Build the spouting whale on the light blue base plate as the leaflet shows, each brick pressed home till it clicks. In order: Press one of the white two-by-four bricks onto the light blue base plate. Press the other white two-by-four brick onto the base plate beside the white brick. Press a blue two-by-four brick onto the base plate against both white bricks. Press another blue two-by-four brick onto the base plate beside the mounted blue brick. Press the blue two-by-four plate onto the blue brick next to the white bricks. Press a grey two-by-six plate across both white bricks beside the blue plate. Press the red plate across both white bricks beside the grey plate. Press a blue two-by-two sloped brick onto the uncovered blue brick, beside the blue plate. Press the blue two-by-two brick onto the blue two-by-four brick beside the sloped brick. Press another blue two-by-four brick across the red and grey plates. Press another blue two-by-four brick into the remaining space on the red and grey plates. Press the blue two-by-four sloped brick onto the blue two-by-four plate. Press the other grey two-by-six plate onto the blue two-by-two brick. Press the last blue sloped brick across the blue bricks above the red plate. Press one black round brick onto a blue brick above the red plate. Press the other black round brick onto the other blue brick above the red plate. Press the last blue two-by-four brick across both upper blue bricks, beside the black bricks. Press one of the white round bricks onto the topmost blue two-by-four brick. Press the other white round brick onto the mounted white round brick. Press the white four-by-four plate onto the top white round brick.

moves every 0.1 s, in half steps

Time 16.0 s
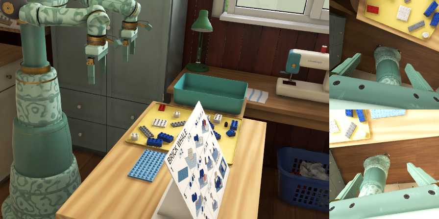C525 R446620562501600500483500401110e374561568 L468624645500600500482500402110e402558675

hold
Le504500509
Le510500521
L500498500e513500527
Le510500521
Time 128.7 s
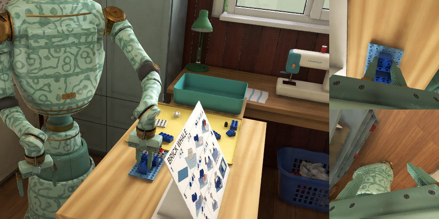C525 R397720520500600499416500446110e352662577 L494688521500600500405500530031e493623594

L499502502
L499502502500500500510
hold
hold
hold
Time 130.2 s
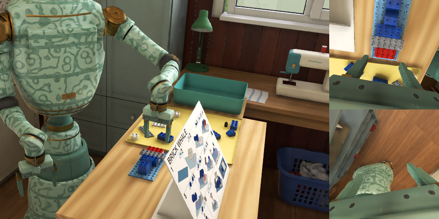C525 R397720520500600499416500446110e351662577 L506677556501600499408501539077e514623626

L538510622502516501500
L538516617502516501500
L533524604502514501500
L527528580502510501500
L516528553500506500500
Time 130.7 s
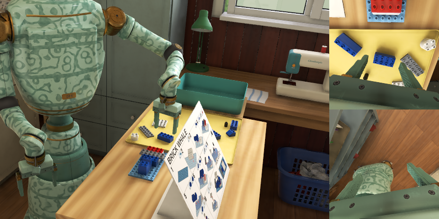C525 R397720520500600499416500446110e351662577 L514683583501600499413501550077e518619654

L509522527501504498500
L502514510
L499508502
L500502500
hold
hold
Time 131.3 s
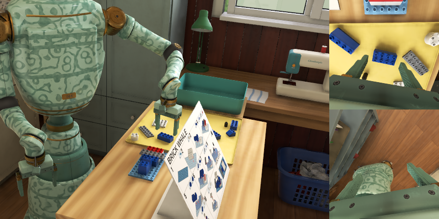C525 R397720520500600499416500446110e352662577 L515686585501600500414501551077e518619657

L500512500499500502500
L498524499
L497530501
L499528502
L500520500
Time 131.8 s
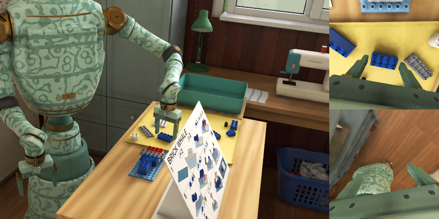C525 R397720520500600499416500446110e352662577 L515692585500600500414500551077e517621656

L500512500
L500506500
hold
hold
L499500502500500500460
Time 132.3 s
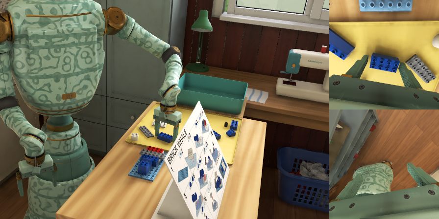C525 R397720520500600499416500446110e352662577 L515693585500600499414501551077e516622656

L499500502500500500460
L500498500500500500460
L500498500500500500490
L500500500500500500490
L499500502500500500490
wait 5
L498494499
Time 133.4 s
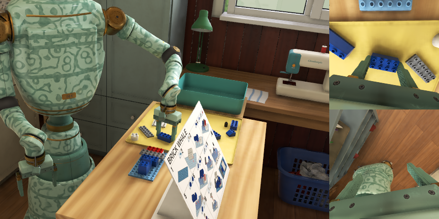C525 R397720520500600499416500446110e352662577 L515693585500600499414500551062e516622656

L498488499
L500480500
L500474500
L499466497
L496462494
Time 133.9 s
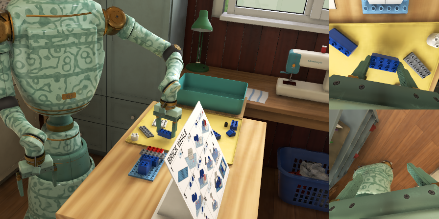C525 R397720520500600499416500446110e352662577 L515688585500600499414501551062e518620656

L490466484502490501500
L487472473500478500500
L486478466500466500500
L485484463500454500500
L483488462500444500500
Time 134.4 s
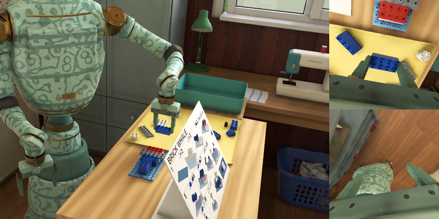C525 R397720520500600499416500446110e352662577 L512681577500600500404500528062e518619650

L481488462500440500500e494512463
L483490462500438500500e494512463
L483492462498436499500
L483494462498436499500
L483494462500436500500
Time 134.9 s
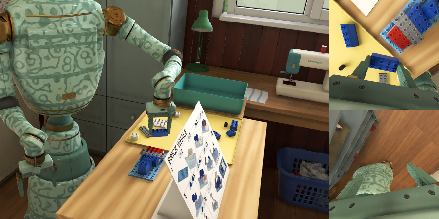C525 R397720520500600499416500446110e352662577 L507678567501600499404501471062e517622639

L481496462500436500500
L481498462500436500500
L484498461498438499500
L484500461498438499500
L483502462500442500500
